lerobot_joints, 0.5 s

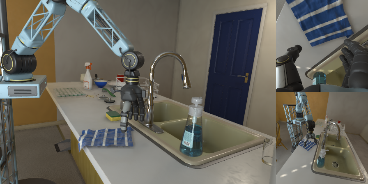R joints 44 40 4 94 -4 45 -92, 596 -480 1009, 1 -1 -100, 59 81 -1, 135, tips 0 -80 176, 30 78 178, 0 78 178, -30 77 178. Torso joints 586. Camera 341 -1307 1332, 32 93 -21, 95 -31 5
{"j1.pos": 44.5, "j2.pos": 40.5, "j3.pos": 3.9, "j4.pos": 94.0, "j5.pos": -4.0, "j6.pos": 45.0, "j7.pos": -92.4, "grip.pos": 88, "thumb_x.pos": 0.0, "thumb_y.pos": -80.1, "thumb_z.pos": 175.7, "index_x.pos": 30.3, "index_y.pos": 78.0, "index_z.pos": 178.0, "middle_x.pos": 0.0, "middle_y.pos": 78.0, "middle_z.pos": 178.1, "ring_x.pos": -30.3, "ring_y.pos": 77.4, "ring_z.pos": 178.2, "t1.pos": 585.7}

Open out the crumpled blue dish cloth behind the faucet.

{"j1.pos": 42.3, "j2.pos": 37.1, "j3.pos": -4.4, "j4.pos": 95.5, "j5.pos": 3.2, "j6.pos": 47.0, "j7.pos": -67.7, "grip.pos": 88, "thumb_x.pos": 0.0, "thumb_y.pos": -79.9, "thumb_z.pos": 176.1, "index_x.pos": 30.3, "index_y.pos": 77.9, "index_z.pos": 178.1, "middle_x.pos": 0.0, "middle_y.pos": 77.6, "middle_z.pos": 178.0, "ring_x.pos": -30.3, "ring_y.pos": 77.8, "ring_z.pos": 178.1, "t1.pos": 585.7}
